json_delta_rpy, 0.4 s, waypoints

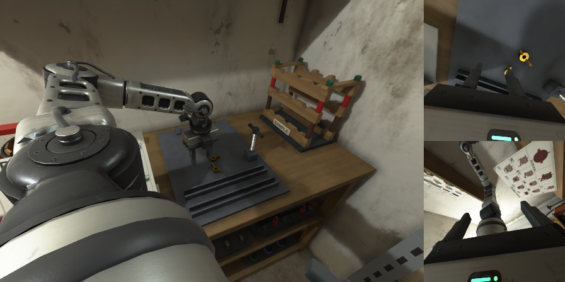R 169 60 273, -25 96 11, -51 -3 -86, 110. L 305 483 85, -2 1 -100, 100 0 -2, 52. Base. Head 57 38. Camera 87 73 524, 43 66 -61, 84 -54 0

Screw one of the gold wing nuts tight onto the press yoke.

{"right": {"position": {"x": -0.3, "y": 0.1, "z": 0.2}}, "left": {"position": {"x": 47.0, "y": -26.5, "z": -13.5}, "rotation": {"roll": -0.3, "pitch": -1.7, "yaw": 9.5}}}
